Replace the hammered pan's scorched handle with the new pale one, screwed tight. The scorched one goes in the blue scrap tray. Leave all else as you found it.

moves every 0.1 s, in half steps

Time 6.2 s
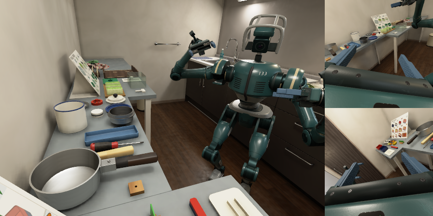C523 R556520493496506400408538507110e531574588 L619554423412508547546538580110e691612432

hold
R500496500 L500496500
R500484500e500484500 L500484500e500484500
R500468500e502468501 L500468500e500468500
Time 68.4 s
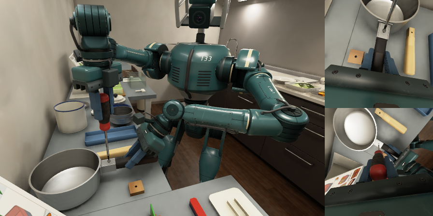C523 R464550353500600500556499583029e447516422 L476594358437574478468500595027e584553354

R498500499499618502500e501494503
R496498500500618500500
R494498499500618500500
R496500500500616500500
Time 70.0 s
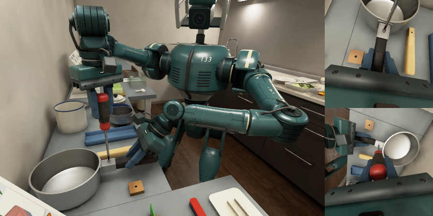C523 R462551355500600500432500427029e445513426 L476594358437574478468500595027e584553354

R498516499500456500500
R497510497500410500500
R495510496500386500500e501506494
R496510494500382500500e502504495
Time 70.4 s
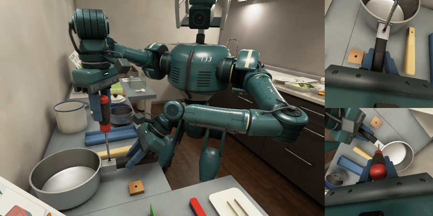C523 R462551354501600500477500403029e444515425 L476594358437575478468500595027e584553354

R496508494500380500500e505504493
R500508496499380502500e503508493
R501508494499378502500e505506493
R501508494499378502500e505506493
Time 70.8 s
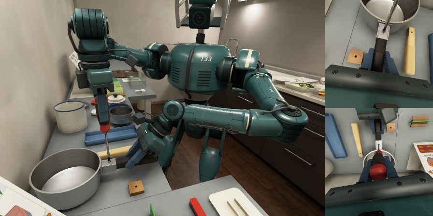C523 R462551353501600500559499419029e445515424 L476594358437574478468500595027e584553354

R501510494500382500500e505506493
R501510494500380500500e504506495
R503510497499380502500
R505510498499380502500
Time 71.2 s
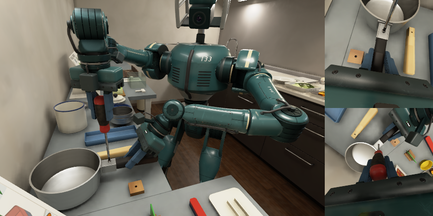C523 R463551353501600500600499490029e447516423 L476594358437575478468500595027e584553354

R505510498499380502500
R503508499500382500500e499502502
R501508503498380499500
R499508502498378499500
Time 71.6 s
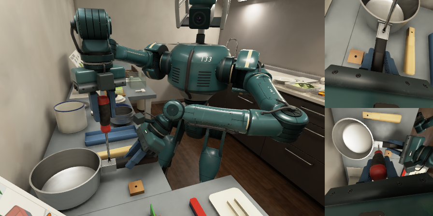C523 R464551353500600500573500569029e446517423 L476594358437574478468500595027e584553354

R502510501500380500500
R503510503499380502500
R499510502500378500500e493506506
R498508504500380500500e493500506
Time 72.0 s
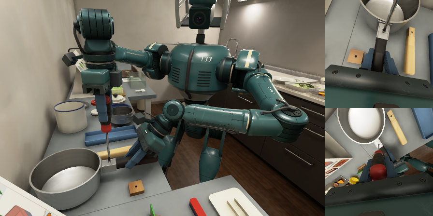C523 R465551354500600500506500600029e446518423 L476594358437575479468500595027e584553354

R498510504500380500500e493502506
R496510505498388499500
R497508501500428500500
R498508499500470500500
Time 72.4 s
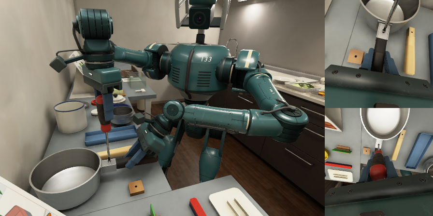C523 R464551355500600500431500572029e445518424 L476594358437575478468500595027e584553354

hold
hold
R498498499
R499488497500508500500
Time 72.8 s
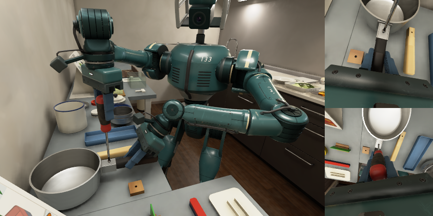C523 R464551354500600500429500570029e445518424 L476594358437574478468500595027e584553354

R503488497500546500500
R503492497500590500500
R499498497500612500500e503490497
R499500497500616500500
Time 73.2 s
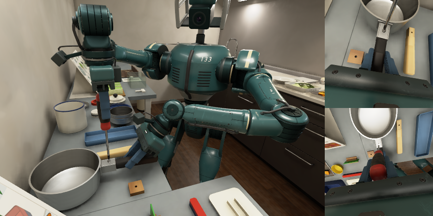C523 R464550354500600500474500597029e446517423 L476594358437574478468500595027e584553354

R500498496500618500500
R499500493502620501500
R497500492502618501500e510492498
R497500497500618500500
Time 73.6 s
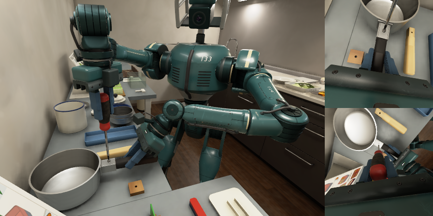C523 R464550352500600500556500583029e447516422 L476594358437574478468500595027e584553354

R496498498499618502500
R496500500500618500500
R496500500500616500500
R495500502500618500500e497494503
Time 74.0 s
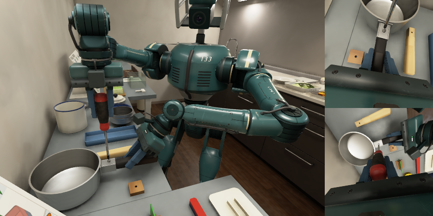C523 R463549352500600500598500522029e447516423 L476594358437574478468500595027e584553354

R495500502500618500500
R497498503500618500500
R497500503500618500500e497496503
R497500501502616501500
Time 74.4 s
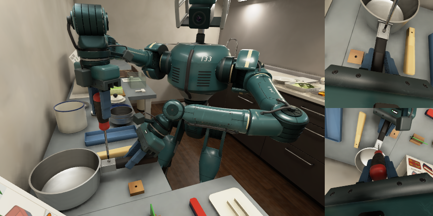C523 R462550353500600500573500432029e446515424 L476594358437574478468500595027e584553354

R498498505500618500500
R499498506500618500500e494492508
R498500505500618500500
R500500504500616500500
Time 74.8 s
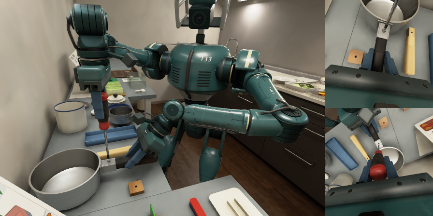C523 R462549354500600500497500400029e446514425 L476594358437574478468500595027e584553354

R502500505500618500500e494496504
R504502506500612500500
R503510503500572500500
R500520500500520500500
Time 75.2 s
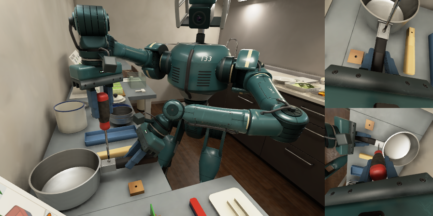C523 R462550355500600500432500427029e444513426 L476594358437574478468500595027e584553354

R497516497500458500500e499506497
R495510496500410500500e502504496
R498508495499386502500e504502495
R498508495499380502500
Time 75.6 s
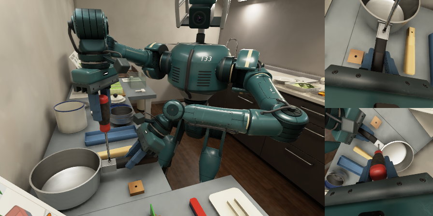C523 R462551354501600500476500403029e445514425 L476594358437575478468500595027e584553354

R497508492500378500500
R498508495500382500500
R499508493500382500500e504504495
R502508495499378502500e504502495
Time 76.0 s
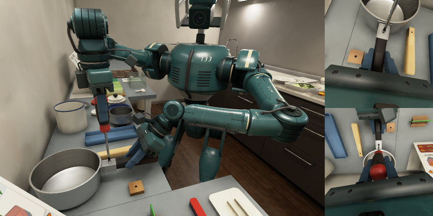C523 R462551353501600500549499413029e445515424 L476594358437575479468500595027e584553354

R504508495499380502500e504504495
R502508495500380500500e503508497
R502508496500380500500e502508496
R503508497500380500500e501508498
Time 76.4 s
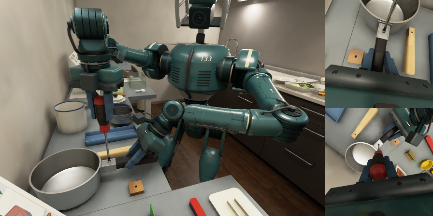C523 R463551352501600500598499479029e447516423 L476594358437575479468500595027e584553354

R503508497500380500500e500510500
R503508499500378500500e497508501
R502508501498380499500e495506502
R501508503498378499500e494504504
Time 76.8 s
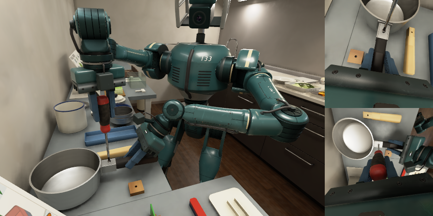C523 R464551353501600500572499569029e447517423 L476594358437575478468500595027e584553354

R505508502499380502500
R504508502499382502500
R501508503500380500500
R496508505499378497500e489506506
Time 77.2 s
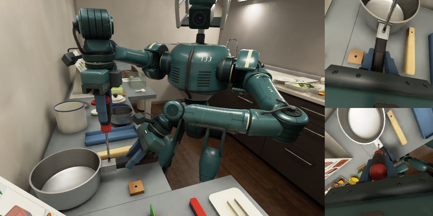C523 R465551353500600500496500600029e446518423 L476594358437575479468500595027e584553354

R498508505498378499500e489504506
R497508503500388500500e493506506
R497508501500426500500e497504501
hold
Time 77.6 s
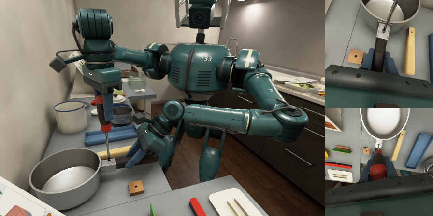C523 R464551354500600500432500574029e445518424 L476594358437575478468500595027e584553354

hold
hold
R500498500 L500500500500502500512
R498486499
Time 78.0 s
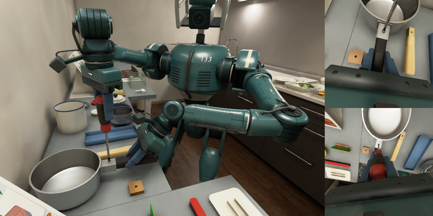C523 R464551354500600500429500570029e445518424 L476594358437575479468500595030e584553354

R501466503497500501500
R497448507493506501500e497466512 L500500500
R481450522482520501500e461466544
R468462538471534500500e428476578 L500500500
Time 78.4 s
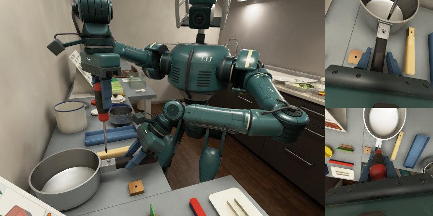C523 R463542356499600494433504575029e442512428 L476594358437574479468500595039e584553354

R457476558460546497500e406500605 L499494502
R453482567452554494500e404514624 L500484500
R450484574447556487500e411536631 L496470498501498498500
R451482572446556483500 L493460497501498494500
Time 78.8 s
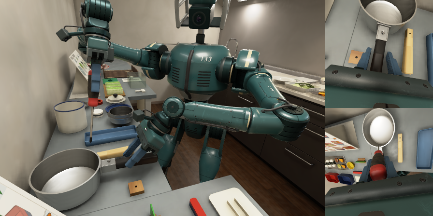C523 R453538369495592461465535587029e423515453 L475590358437575479468500595039e584551354

R446484572445554476500 L479464493504500486500
R445480574444550473500 L468474488507502479500
R450480574446546469500 L459484484508500471500
R452480569449540467500 L457488483509500469482
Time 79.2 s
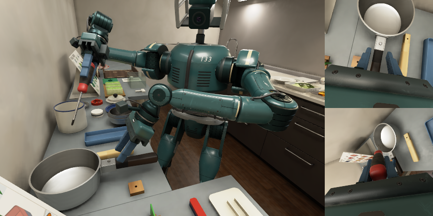C523 R442534385490570429506571570029e414525484 L469584355449584483468500595039e572544355

R463486554459530473500 L460494487508500477500
R474490534473518482500 L469498491505500485500
R488496517486508492500 L480502491
L488502493
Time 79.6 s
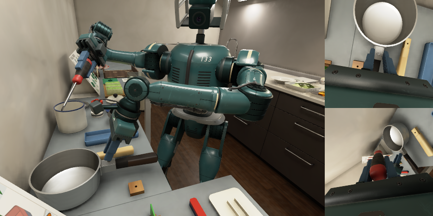C523 R436532393488555417527582550029e415531503 L463584353460591487469500595021e560540359

R500500500 L495502496500500500500
R500500500500500500500
R500500500
hold
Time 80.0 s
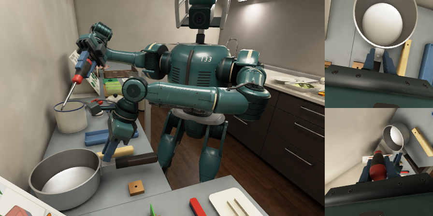C523 R436532393488554417527582550029e415531503 L462584353460591487469500595021e559540359

hold
L500504500
L501508503
L501514503
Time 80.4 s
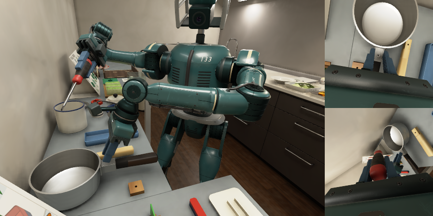C523 R436532393488555417527582550029e415531503 L462585353460591487469500595021e559540359

L501518503
L501516503
L501510503
L502506501
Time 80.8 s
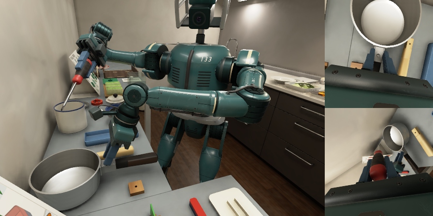C523 R436532393488555417527582550029e415531503 L462588353460591487469500595021e559542359

hold
L500500500
L500500500500500500479
hold
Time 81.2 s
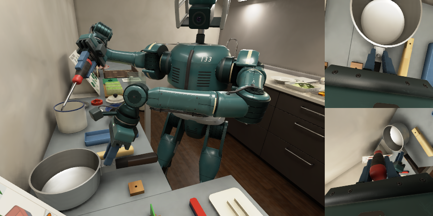C523 R436532393488555417527582550029e415531503 L462588353460591487469500595013e559542359

L500500500
hold
hold
L500494500
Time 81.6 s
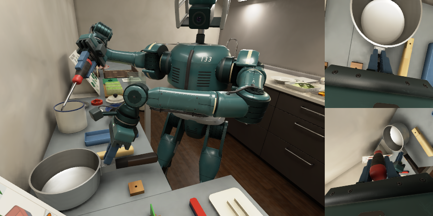C523 R436532393488555417527582550029e415531503 L462588353460591487469500595008e559542359

L500488500
L499478502
L499472502
L500472500
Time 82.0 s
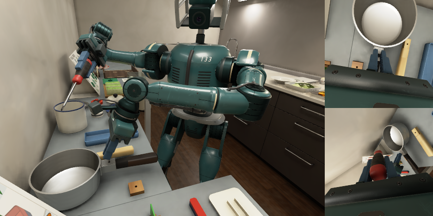C523 R436532393488555417527582550029e415531503 L462583354460591487469500595008e559540359

L500480500
L500490500
hold
hold
L512500497
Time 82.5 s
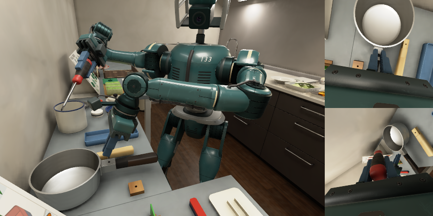C523 R436532393488555417527582550029e415531503 L462581354460591487469500595008e559539359

L528500491
L551500483
L571500479
L583500475
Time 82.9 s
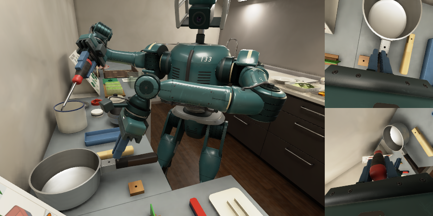C523 R436532393488555417527582550029e415531503 L472581351460591486469500595008e569539355

L583504475
L571518479
L553534484500500500500
L528552491
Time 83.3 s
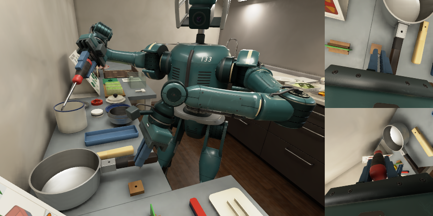C523 R436532393488555417527582550029e415531503 L487585346459590487469500595008e584542353

L511562496499500502500
L500554500
L500536500499500502500
L500516500
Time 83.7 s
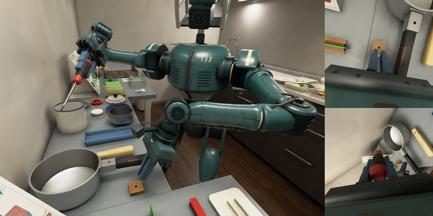C523 R436532393488555417527582550029e415531503 L488595346459590486469500595008e586548353

hold
hold
L494500499
L488502497
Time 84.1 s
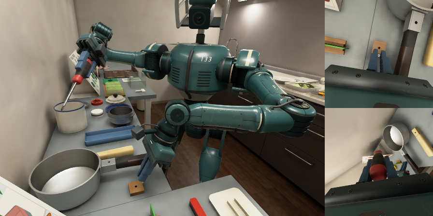C523 R436532393488555417527582550029e415531503 L487596345458590486469500595008e586548353

L480504496
L476506494
L481510494
L490512498499500502500
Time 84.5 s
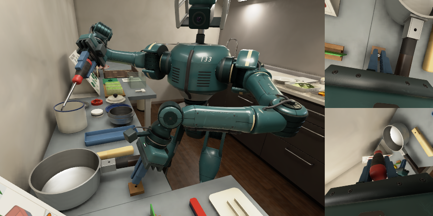C523 R436532393488555417527582550029e415531503 L483598344458590486469500595008e582548354

L496510498
L500506500
hold
L500502500
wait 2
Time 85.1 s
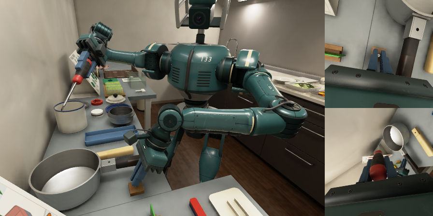C523 R436532393488555417527582550029e415531503 L483599344458590486469500595008e581550354

hold
L500504500
L500508500
L500510500
L498508499
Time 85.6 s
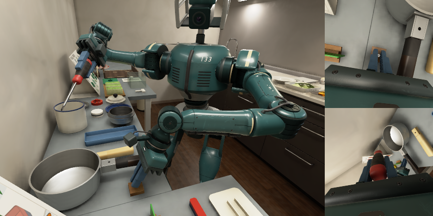C523 R436532393488555417527582550029e415531503 L483601344458590486469500595008e581550354

L500506500501500498513
hold
hold
hold
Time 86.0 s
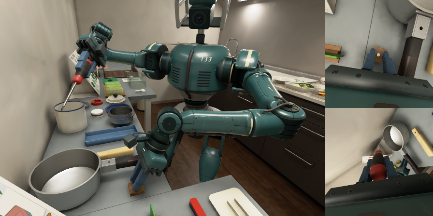C523 R436532393488555417527582550029e415531503 L483601344458590486469500595021e581550354

hold
hold
hold
L500492500
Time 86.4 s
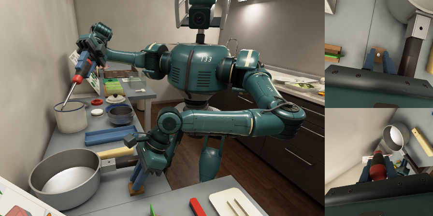C523 R436532393488555417527582550029e415531503 L483601344458590486469500595021e581550354

L500482500
L500458500
L499438502499500502525
L500432515499500508500e511466494
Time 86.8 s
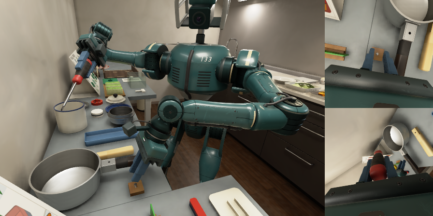C523 R436532393488555417527582550029e415531503 L483591345457589486469500595028e581547354

L501442533495500515500
L502464555491500525500
L502484571490500533500
L501498562492500529500
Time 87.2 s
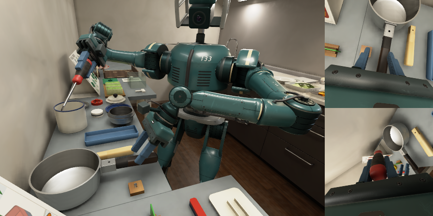C523 R436532393488555417527582550029e415530503 L483585357441579480468500595046e588546353

L501500542494500519500
L500500520498500510500
hold
hold
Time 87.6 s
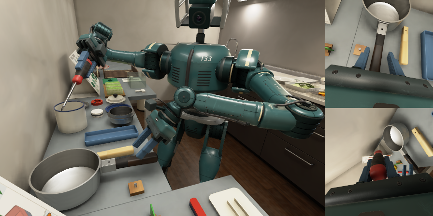C523 R436532393488555417527582550029e415530503 L483584360436574479468500595046e591549353

hold
L496506498
L491514496
L481524494
L474532491
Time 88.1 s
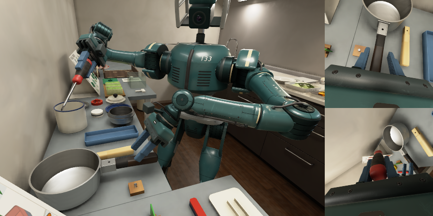C523 R436532393488555417527582550029e415530503 L481587359436574479468500595046e589550354

L472532490
L476528489
L484518493
L490510498
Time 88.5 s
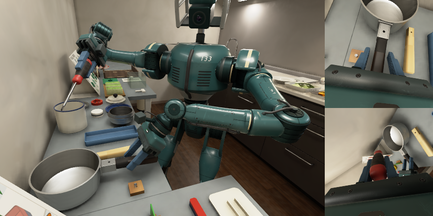C523 R436532393488555417527582550029e415530503 L476593357436574479468500595046e585554355

L496504498
L500502500
hold
L500500500500500500460
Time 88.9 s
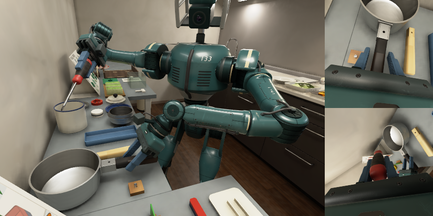C523 R436532393488555417527582550029e415530503 L476594357436574479468500595046e584554355

L500500500500500500460
L500500500500500500460
L500500500500500500467
hold
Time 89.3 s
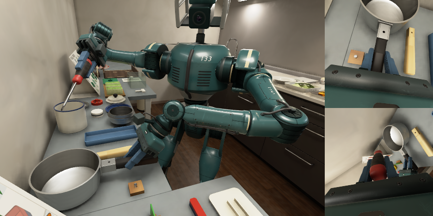C523 R436532393488555417527582550029e415530503 L476594357436574479468500595027e584554355

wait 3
L507500503
L515500505
L528500510
L538500513
